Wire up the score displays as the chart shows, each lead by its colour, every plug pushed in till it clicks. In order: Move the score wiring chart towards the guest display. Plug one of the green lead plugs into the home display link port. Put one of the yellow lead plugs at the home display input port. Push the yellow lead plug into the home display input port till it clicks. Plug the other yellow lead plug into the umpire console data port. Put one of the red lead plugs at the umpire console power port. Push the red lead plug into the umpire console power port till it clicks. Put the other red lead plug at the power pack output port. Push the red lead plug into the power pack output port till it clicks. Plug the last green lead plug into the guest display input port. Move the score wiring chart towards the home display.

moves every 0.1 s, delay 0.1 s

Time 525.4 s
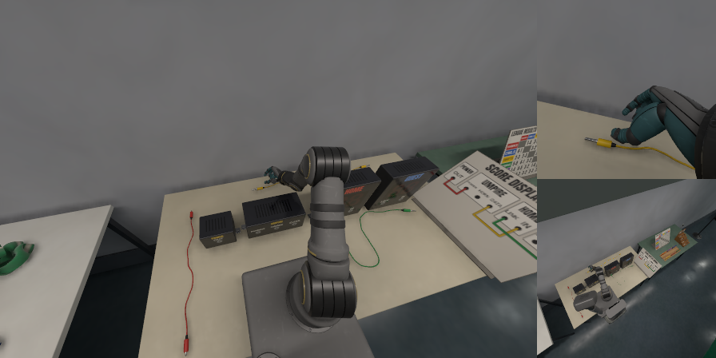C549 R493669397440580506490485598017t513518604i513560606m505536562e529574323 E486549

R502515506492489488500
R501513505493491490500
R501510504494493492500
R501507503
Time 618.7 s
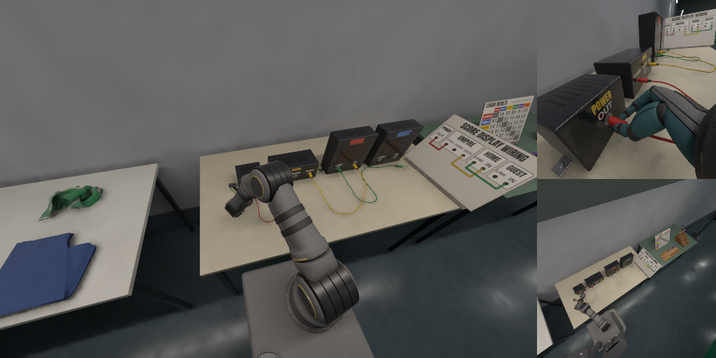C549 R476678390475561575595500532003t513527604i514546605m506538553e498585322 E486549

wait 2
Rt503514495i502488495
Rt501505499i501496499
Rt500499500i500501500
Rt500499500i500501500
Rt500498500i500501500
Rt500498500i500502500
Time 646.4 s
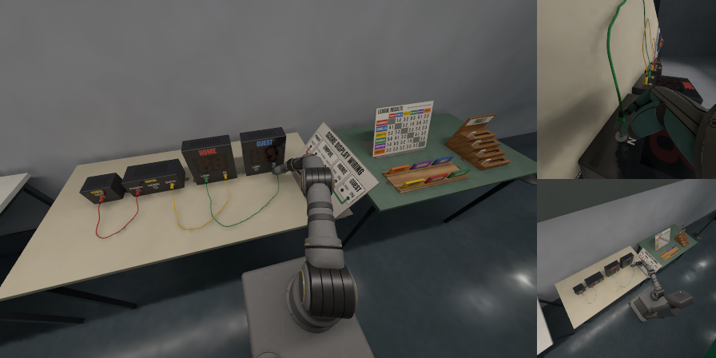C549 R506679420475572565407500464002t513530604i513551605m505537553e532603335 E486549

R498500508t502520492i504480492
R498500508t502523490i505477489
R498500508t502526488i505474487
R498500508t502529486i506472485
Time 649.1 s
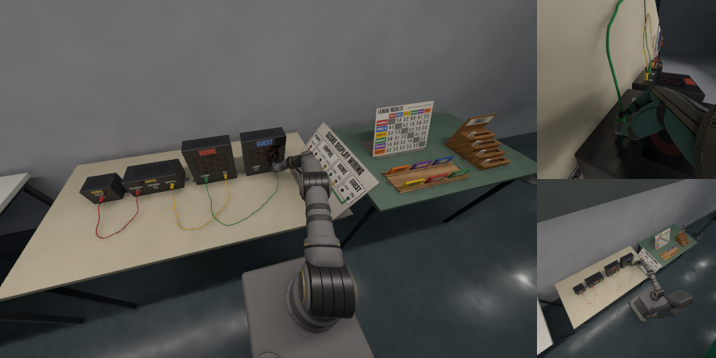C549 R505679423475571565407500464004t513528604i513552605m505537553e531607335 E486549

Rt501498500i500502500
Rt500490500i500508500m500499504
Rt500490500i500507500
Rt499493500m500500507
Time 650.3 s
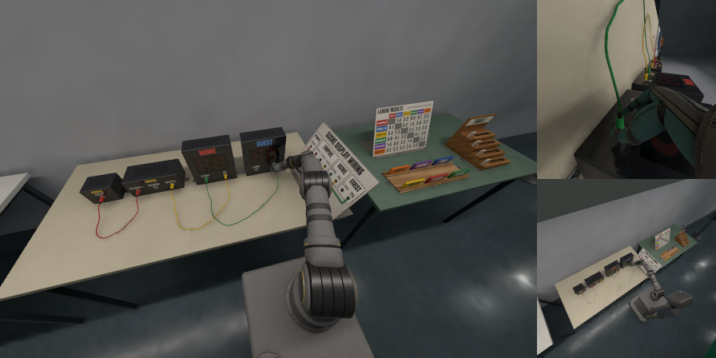C549 R506677422475571565407500464018t513518604i513561605m505536562e531605335 E486549

R505479487
R507473484
R508467482e504460489
R509463482499501500500e505459486
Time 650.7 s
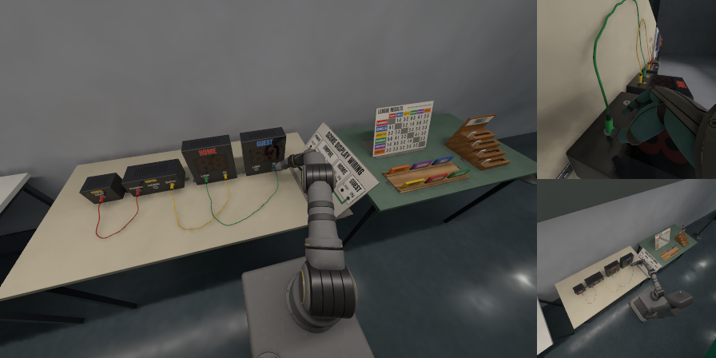C549 R508670418475571566407500464018t513518604i513561605m505536562e532594333 E486549

R510460484499502502500
R511461488499505503500
R512465492498509506500
R512470497497513508500
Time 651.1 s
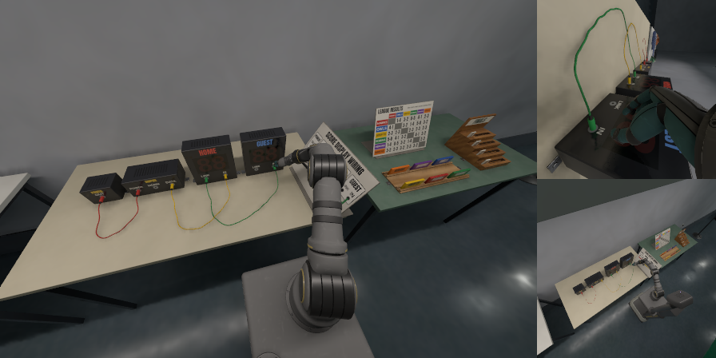C549 R511657413476571566405497469018t513518604i513561605m505536562e533582327 E486549

R512475500497517511500
R512478503497519512500
R513480504497520513500
R514480504496520513500
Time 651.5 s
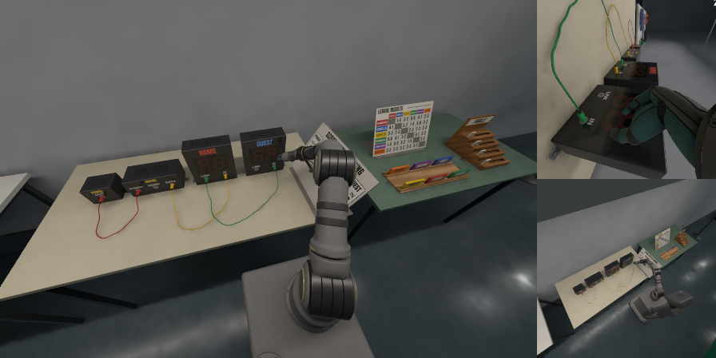C549 R515649414481571568402484489018t513518604i513561605m505536562e535576323 E486549

R514481503497520513500
R513482503497519513500
R512484502497517512500
R511487502497514510500
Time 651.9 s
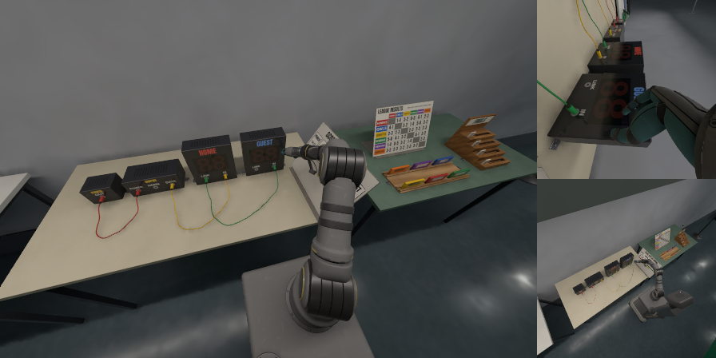C549 R520643415485571569405470511018t513518604i513561605m505536562e537571320 E486549

R508490501498510508500
R505494501499506505500
hold
hold
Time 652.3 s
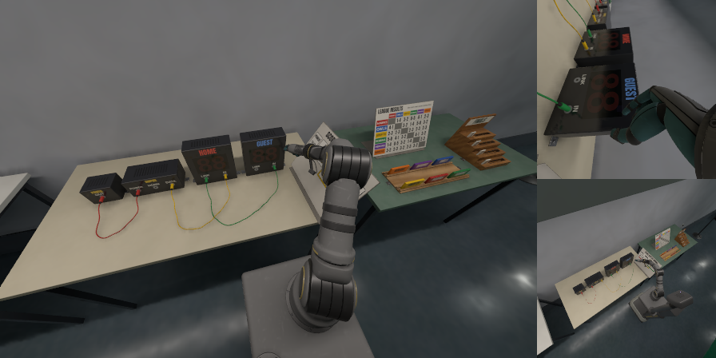C549 R522641415487571569409463520018t513518604i513561605m505536562e537570318 E486549

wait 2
Rt500497501i500504501m500500504
Rt500489502i501513502m499503518
Rt500479501i502519501m498522536
Rt500476498i502520498m498541537
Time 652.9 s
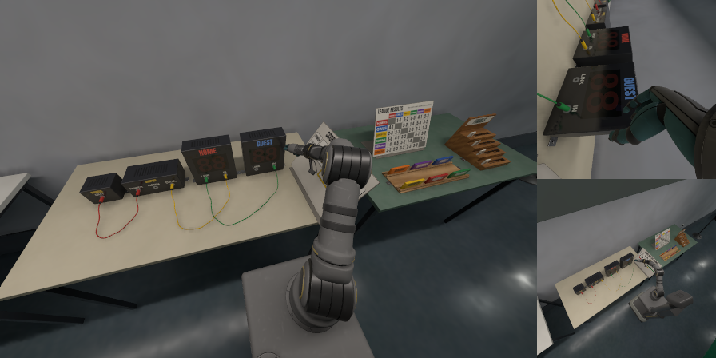C549 R522641415487571569409463520037t513507606i514574607m504540582e537570318 E486549

Ri504516497m499549523
Rm500530507
Rt500496499m500517500
hold
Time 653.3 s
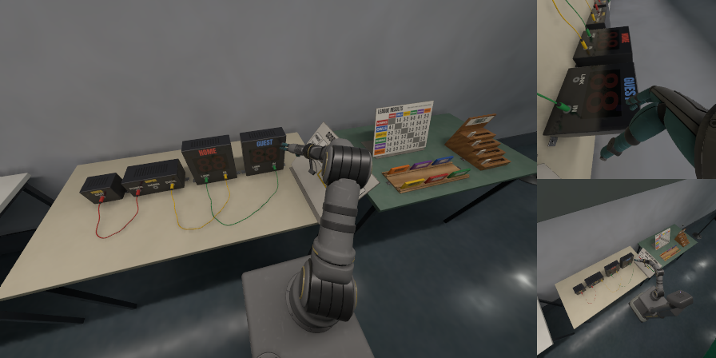C549 R522641415487571569409463520081t513490604i517587605m503585605e537570318 E486549

R501499500500501500500t500502501i500497501m500496500
R503496500499504503500t500508501i500491501m500488500
R506493500499508506500t500512501i500488500m500488500
R510489500498512510500t500511500m500488500
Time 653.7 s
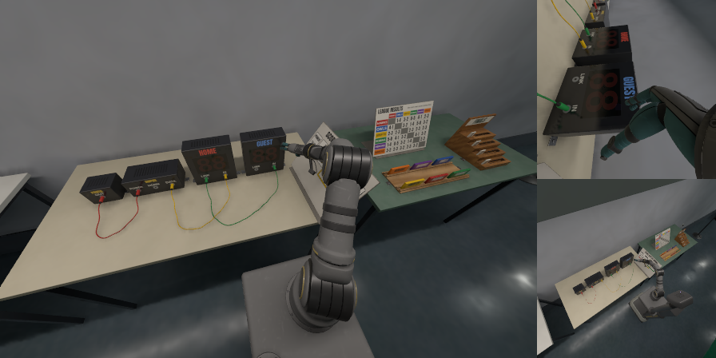C549 R523640415487571569411461524070t513496604i517579607m503578605e538569318 E486549

R513487500497515512500t500509500m500488500
R515484500496517514500t500505499i500494499m500488500
R516484500496518515500t500504498i500489500m500490500
R516484500496519515500t500508499i500487500m500495500
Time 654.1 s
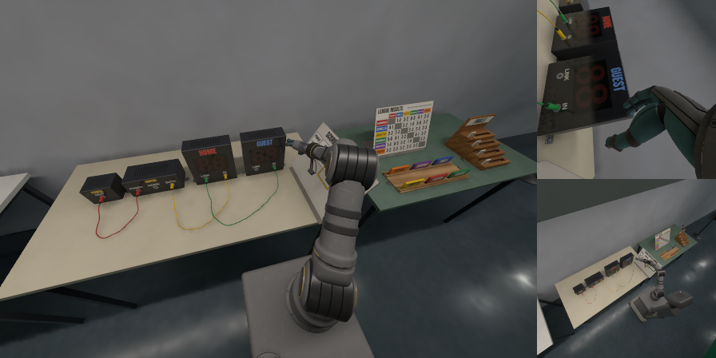C549 R527635415489572569423450540048t513506605i517570605m503564605e538566314 E486549

R516485499496519515500t500511500i500495500m500497500
R517485499496519516500t500510500i500496500
R517485498496518516500i500495499m500496499
R517486498495518516500t499500500i500498500m500499500
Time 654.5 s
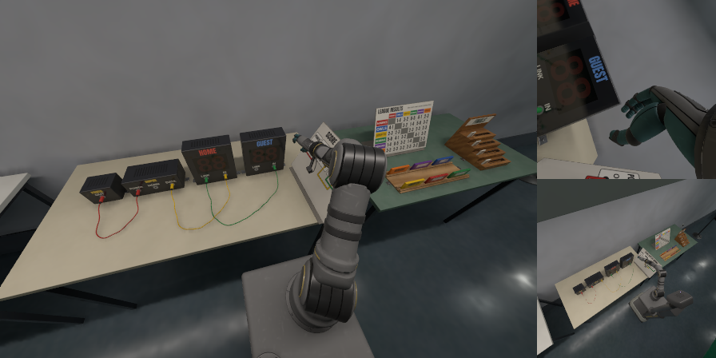C549 R532631415491573567443440557032t513517604i517561605m503560605e538563310 E486549

R516485498495518516500t500503500i500498500m500499500
R516487498495518516500t501515497i500492499m500496499
R516487498495518516500t500501500i500501500m500501500
R517488498495518516500i500502500
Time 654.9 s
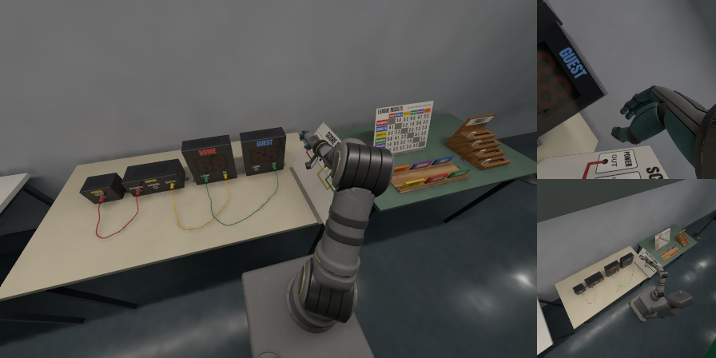C549 R538626414490575565468436570020t513525603i517556605m503558604e538560306 E486549

R517488498494518516500
R516489498494518517500
R516489497494518517500t500499500
R516490497494518516500
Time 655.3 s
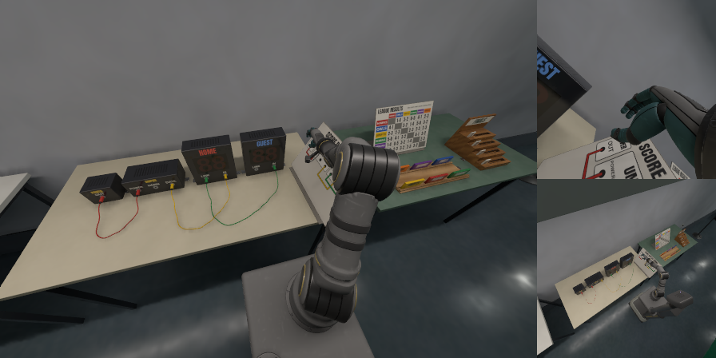C549 R543622413488578562495437578030t512518604i517560605m503560605e537557303 E486549

R517491497494518516500
R516491497494518516500
R516492497494518517500
R517492496494517517500
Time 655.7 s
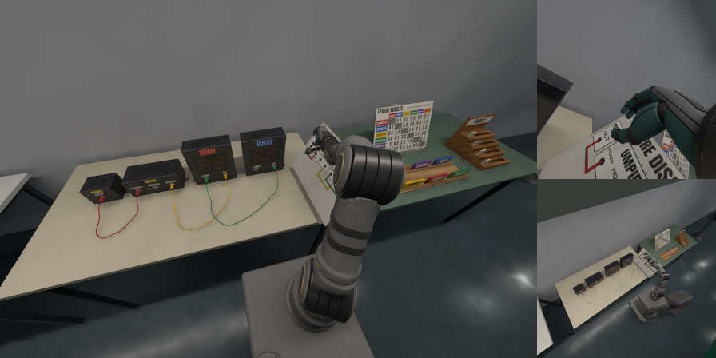C549 R548620412486579559522444580030t512518604i517560605m503560605e536555299 E486549

R517493496493517517500
R518493496493517516500
R517494497492517516500
R518494496492517516500
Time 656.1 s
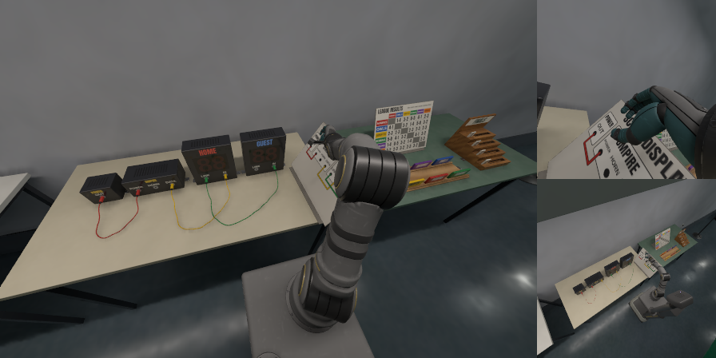C549 R554618411482581556547457577030t512518604i517560605m503560605e535554297 E486549

R519495496492516517500
R519495496492516517500
R520496495492516517500
R521496495491516517500
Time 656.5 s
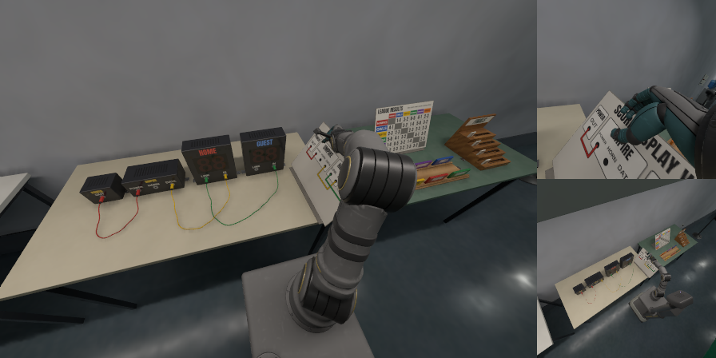C549 R559616409476582552567475570030t512518604i517560605m503560605e537554296 E486549

R522497495491515517500
R523498495490515518500
R523498495490514518500
R524498494489514518500
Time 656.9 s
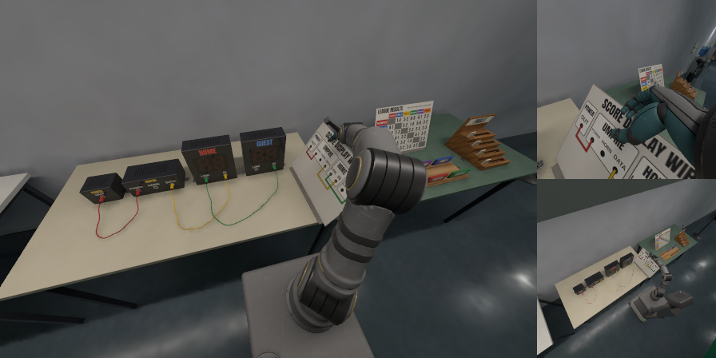C549 R567615407468582548581497558030t512518604i517560605m503560605e541554296 E486549

R525499493489513518500
R527499493489513517500
R528500493488513517500
R529500493488512517500
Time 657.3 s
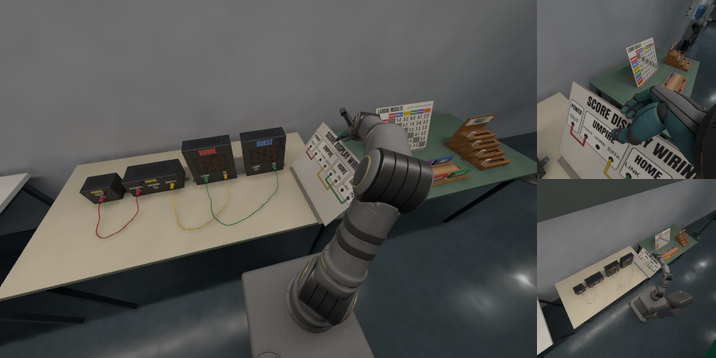C549 R575615405459580544587520544030t512518604i517560605m503560605e545557298 E486549

R529500492487511518500
R528500492488510517500
R526501493489509515500
R520501495492506511500
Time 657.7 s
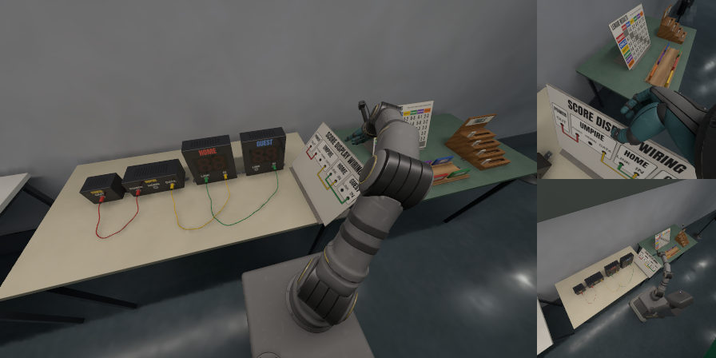C549 R583615402449577538586542529030t512518604i517560605m503560605e551562303 E486549

R514501497494504507500
R508500498497502504500
hold
hold
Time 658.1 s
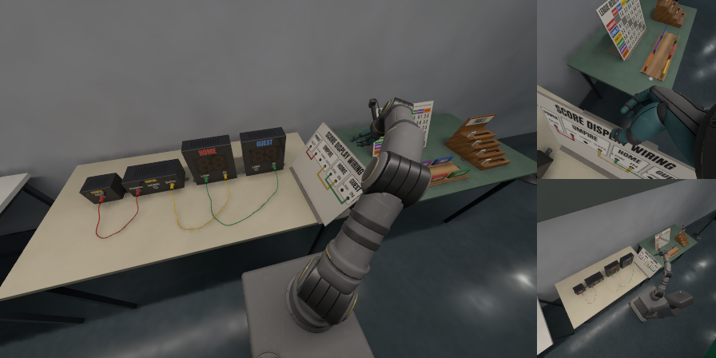C549 R587615401445575536583550524030t512518604i517560605m503560605e554565305 E486549

hold
R498505501
R495511502
R492517502500499500500
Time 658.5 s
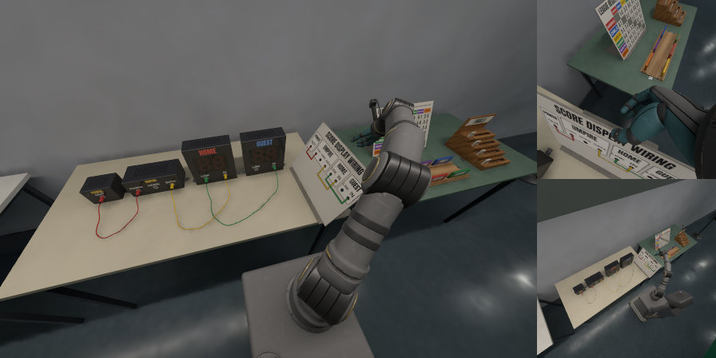C549 R587617401445575537583550524030t512518604i517560605m503560605e554565306 E486549

R490520502
R489521502
R489520501
R489518501
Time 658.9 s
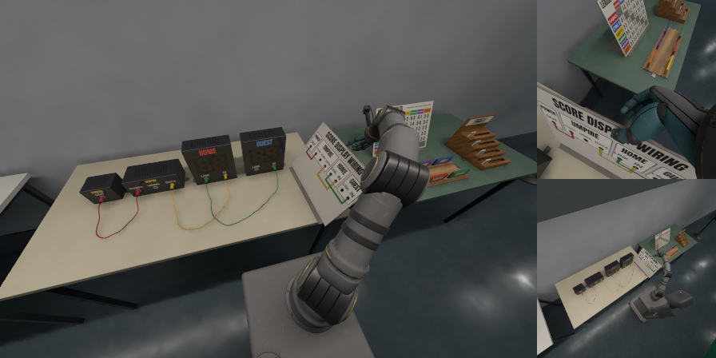C549 R583623402444575536583550525030t512518604i517560605m503560605e554565306 E486549

R490516501
R492512501
R494509501
hold
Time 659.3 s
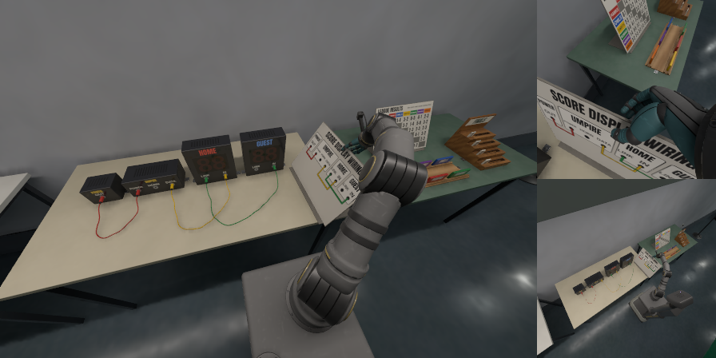C549 R581628402444575536583550525030t512518604i517560605m503560605e553565306 E486549

hold
hold
R500500500
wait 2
Rt500505500i500496500m500496500
hold
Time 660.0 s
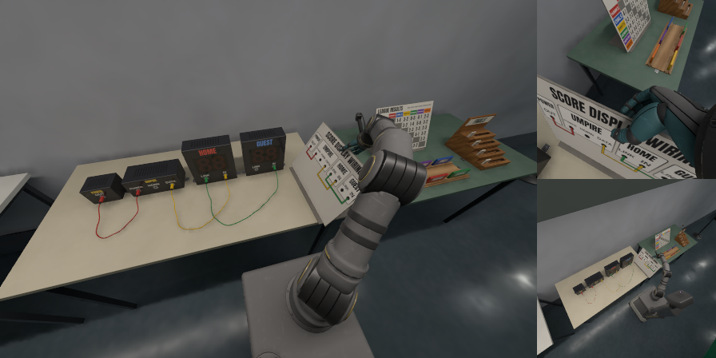C549 R580628402445575536583550525028t512519604i517559605m503560605e553565306 E486549

Rt500505500m500495500
Rt500504500i500496500m500495500
Rt500504500m500495500
Rt500504500i500496500m500495500
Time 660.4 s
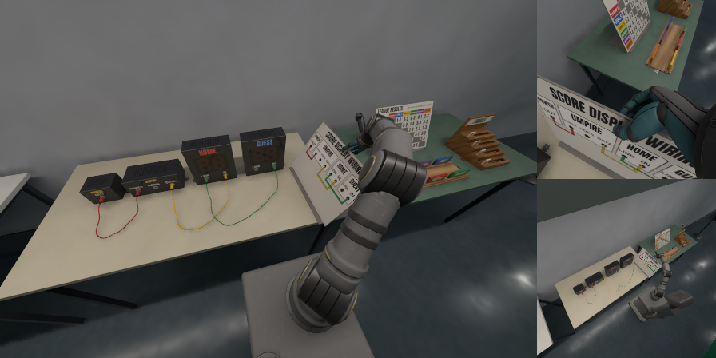C549 R580628402445575536583550525017t513525604i517554605m503553605e553565306 E486549

Rt500504500i500496500m500495500
Rt500504500i500496500m500495500
Rt500504500i500496500m500495500
Rt500504500i500496500m500495500
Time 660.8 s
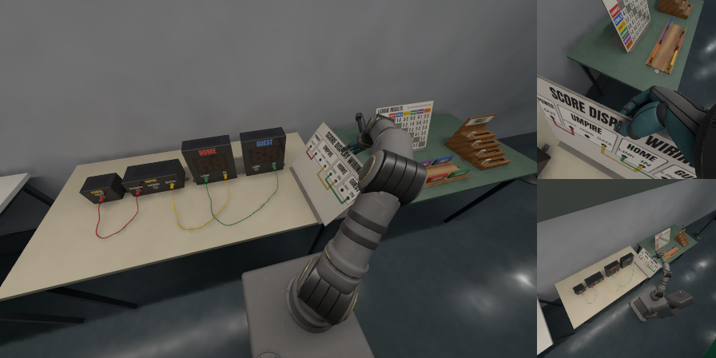C549 R580628402445575536583550525007t513529605i517550605m503547605e553565306 E486549

Rt500499500i500496500m500495500
Rt500499500i500496500m500496500
Ri500496500m500499500
Ri500495500
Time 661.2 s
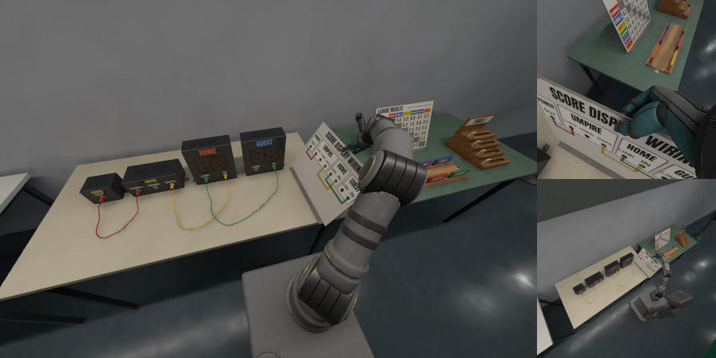C549 R580628402445575536583550525004t513528605i517545605m503543606e553565306 E486549

Rt501513496i500494497m501495498
Rt503525489i499487492m501491495
Rt504533482i498482488m501488493
hold
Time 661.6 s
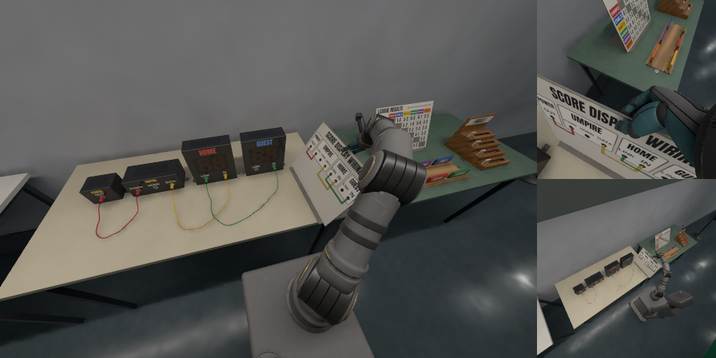C549 R580628402445575536583550525000t513532604i518542604m504543605e553564306 E486549

R497498499500500498500t504530483i498483490m501488493
R491494497501500496500
R483490495502500493500
R475486493503500490500
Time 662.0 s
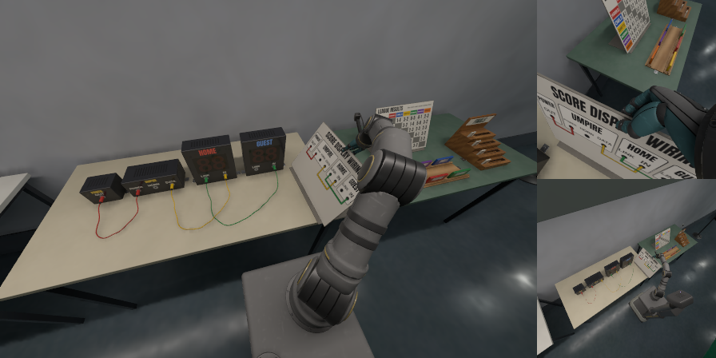C549 R578627401447577537585546525000t512532604i517543604m502543605e550562305 E486549

R470483492503500488500
R467482491504500487500
R466482490504500487500
R466482490504500487500
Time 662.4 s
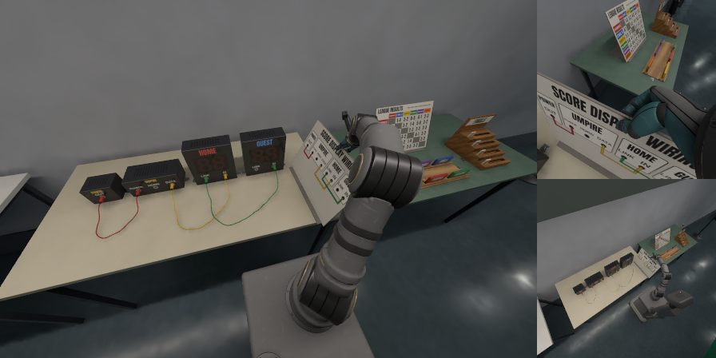C549 R569622398459582540591533527000t512532604i517543604m502543605e541555298 E486549

R468481490503500487500
R471479492503500489500
R479477491502500491500
R488475488502499494500
